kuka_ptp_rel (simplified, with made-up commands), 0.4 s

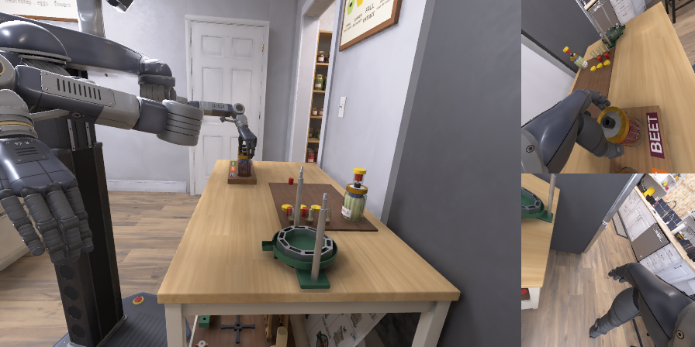R joints -11 78 84 131 -47 -107 -92, 321 -397 209, 0 0 -100, 96 -30 0, 96, tips 15 -12 123, 21 106 124, 4 106 125, -13 107 122, -28 104 102. L joints 103 81 -90 71 118 -79 -80, 334 547 144, 0 -1 -100, -73 69 -1, 79, tips 15 0 124, 24 -93 125, 6 -94 125, -10 -40 66, -22 -39 59. Torso joints 592. Base. Camera 661 -646 406, -19 94 -28, 98 21 5

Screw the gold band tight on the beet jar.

R: PTP_REL {A1 -0.07, A2 0.00, A3 -0.02, A4 0.03, A5 -0.02, A6 0.02, A7 0.03}
L: PTP_REL {A1 -0.26, A2 -0.05, A3 -0.06, A4 -0.42, A5 -0.10, A6 -0.41, A7 -0.47}
L: GRIP(50.3)
L: SET_thumb({thumb_x 1.5, thumb_y -24.6, thumb_z -3.0})
L: SET_index({index_x -1.2, index_y 10.5, index_z -0.5})
L: SET_middle({middle_x 0.0, middle_y 10.4, middle_z -1.8})
L: SET_ring({ring_x 0.0, ring_y 0.0, ring_z -2.5})
L: SET_little({little_x 0.6, little_y 0.0, little_z -2.2})
